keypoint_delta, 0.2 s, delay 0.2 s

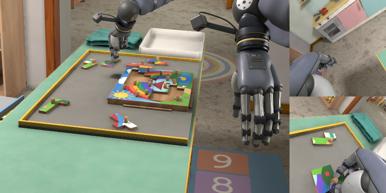R -86 516 1683, 0 100 0, -31 0 95, 2, tips 15 34 124, 16 57 126, 7 44 70, -10 40 62, -21 39 56. L 200 364 807, 0 100 0, -2 0 100, 96, tips 15 12 123, 21 -106 124, 4 -106 125, -13 -107 122, -28 -104 102. Base. Camera 595, 2 37 93, 100 -5 0

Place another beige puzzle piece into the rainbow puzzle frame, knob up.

R513492479504500507497500494t501503499i500497499m500500500r500500500l500500501 L500500500
